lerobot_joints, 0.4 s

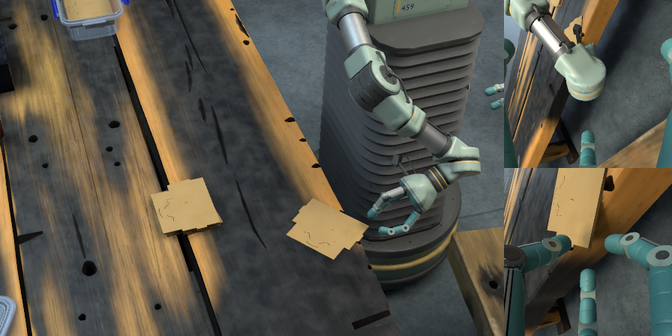R joints 82 12 -125 71 117 -139 25, 549 -295 18, 5 -88 -47, -4 46 -88, 39, tips 0 -28 147, 24 14 147, -24 14 147. L joints 106 36 -122 95 -20 48 136, 496 20 215, -13 -86 -49, -82 37 -44, 142, tips 0 82 147, 71 -41 147, -71 -41 147. Torso joints 289. Camera 1746 -970 1482, -69 21 -69, 30 95 -1
{"right_j1.pos": 82.1, "right_j2.pos": 11.8, "right_j3.pos": -124.9, "right_j4.pos": 71.4, "right_j5.pos": 116.9, "right_j6.pos": -138.6, "right_j7.pos": 25.3, "right_grip.pos": 28, "right_thumb_x.pos": 0.0, "right_thumb_y.pos": -27.5, "right_thumb_z.pos": 146.7, "right_index_x.pos": 24.0, "right_index_y.pos": 13.8, "right_index_z.pos": 146.7, "right_middle_x.pos": -24.0, "right_middle_y.pos": 14.0, "right_middle_z.pos": 146.8, "left_j1.pos": 106.0, "left_j2.pos": 36.2, "left_j3.pos": -121.5, "left_j4.pos": 95.0, "left_j5.pos": -20.1, "left_j6.pos": 48.2, "left_j7.pos": 135.6, "left_grip.pos": 100, "left_thumb_x.pos": 0.0, "left_thumb_y.pos": 82.0, "left_thumb_z.pos": 146.6, "left_index_x.pos": 71.1, "left_index_y.pos": -41.1, "left_index_z.pos": 146.5, "left_middle_x.pos": -71.1, "left_middle_y.pos": -41.1, "left_middle_z.pos": 146.5, "t1.pos": 288.6}

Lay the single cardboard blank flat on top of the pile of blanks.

{"right_j1.pos": 79.1, "right_j2.pos": 12.5, "right_j3.pos": -124.9, "right_j4.pos": 66.9, "right_j5.pos": 113.1, "right_j6.pos": -137.2, "right_j7.pos": 23.5, "right_grip.pos": 28, "right_thumb_x.pos": 0.0, "right_thumb_y.pos": -27.8, "right_thumb_z.pos": 146.8, "right_index_x.pos": 24.5, "right_index_y.pos": 13.9, "right_index_z.pos": 146.8, "right_middle_x.pos": -24.3, "right_middle_y.pos": 14.3, "right_middle_z.pos": 146.9, "left_j1.pos": 106.0, "left_j2.pos": 36.3, "left_j3.pos": -121.5, "left_j4.pos": 95.1, "left_j5.pos": -20.1, "left_j6.pos": 48.2, "left_j7.pos": 135.6, "left_grip.pos": 100, "left_thumb_x.pos": 0.0, "left_thumb_y.pos": 82.0, "left_thumb_z.pos": 146.6, "left_index_x.pos": 71.1, "left_index_y.pos": -41.1, "left_index_z.pos": 146.5, "left_middle_x.pos": -71.1, "left_middle_y.pos": -41.1, "left_middle_z.pos": 146.5, "t1.pos": 288.6}
